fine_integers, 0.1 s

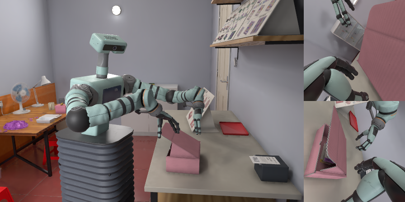R 500 -160 210, 23 -12 -96, 51 86 2, 81, tips 13 -11 103, 18 89 104, 4 89 105. L 586 56 166, 10 3 -99, -22 98 1, 40, tips 13 -13 105, 18 -66 105, 3 -65 105. Base. Camera 847 -1133 573, -39 90 -20, 92 40 -2
50035,-15996,20958,7650,27756,-778,8060,1276,-1084,10313,1800,8934,10400,352,8915,10537,58645,5647,16566,-3363,30151,275,4013,1252,-1287,10451,1751,-6575,10544,327,-6545,10513,0,0,0

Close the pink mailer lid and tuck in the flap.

49798,-14500,22766,10606,27731,-712,8034,1278,-1094,10333,1795,8964,10467,349,8930,10536,61671,6114,12497,-3482,30025,284,4045,1256,-1297,10452,1746,-6564,10546,328,-6514,10535,6,-3,-5
